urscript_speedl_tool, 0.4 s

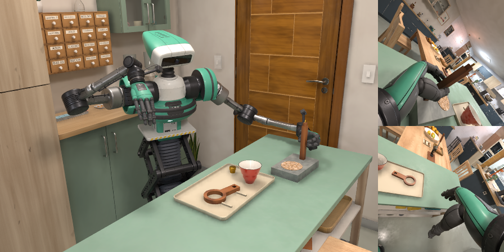R -172 378 1264, 0 100 0, 40 0 -91, 96, tips 15 -12 123, 21 106 124, 4 106 125, -13 107 122, -28 104 102. L 499 562 1420, -67 1 -74, -74 4 67, 24, tips 21 -27 125, 23 -67 126, 6 -67 126, -10 -42 57, -22 -41 51. Base. Camera 674, -1 31 95, 100 3 0

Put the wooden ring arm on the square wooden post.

speedl(in_tool([0.000, 0.000, 0.000, 0.00, 0.00, 0.00]), a=5) # right
rq_move(0) # right
set_thumb([0.000, 0.000, 0.000]) # right
set_index([0.000, 0.000, 0.000]) # right
set_middle([0.000, 0.000, 0.000]) # right
set_ring([0.000, 0.000, 0.000]) # right
set_little([0.000, 0.000, 0.000]) # right
speedl(in_tool([0.052, -0.001, -0.074, 0.00, 0.00, 0.00]), a=5) # left
rq_move(152) # left
set_thumb([-0.007, 0.003, 0.000]) # left
set_index([0.000, 0.000, 0.000]) # left
set_middle([0.000, -0.004, 0.000]) # left
set_ring([0.000, 0.002, 0.010]) # left
set_little([0.000, 0.003, 0.011]) # left
set_base([0.000, 0.000, 0.000])
